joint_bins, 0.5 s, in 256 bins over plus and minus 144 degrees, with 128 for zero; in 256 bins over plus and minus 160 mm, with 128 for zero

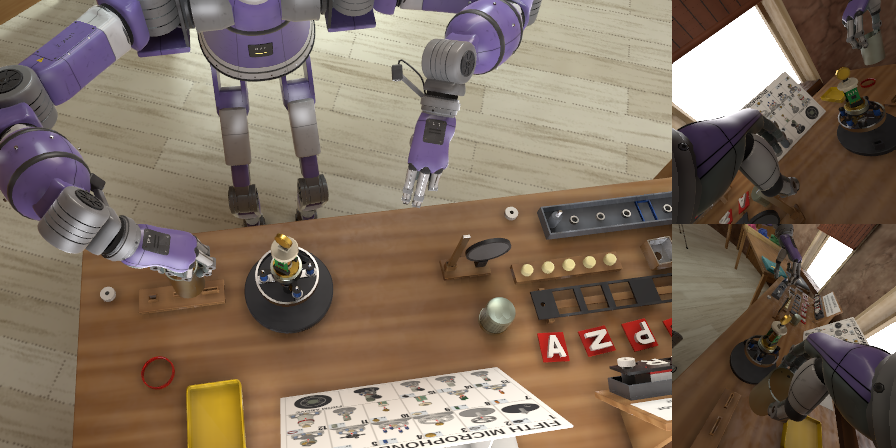R joints 125 47 -85 76 121 -78 -53, 564 -182 239, 0 -1 -100, 13 99 -1, 47, tips 15 14 124, 24 76 125, 6 76 125, -10 43 56. L joints 108 81 -65 131 72 -60 35, 474 230 243, 20 -7 -98, -91 35 -21, 46, tips 15 -16 124, 24 -77 125, 6 -77 125, -10 -40 66. Torso joints 406. Base. Camera 988 -22 1147, -45 10 -89, 17 99 3

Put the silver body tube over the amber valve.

135 116 129 126 130 127 136 85 128 128 128 128 128 128 128 128 128 128 128 128 128 128 129 128 128 127 128 124 128 128 128 128 128 128 128 128 128 128 128 128 126 128 128 128
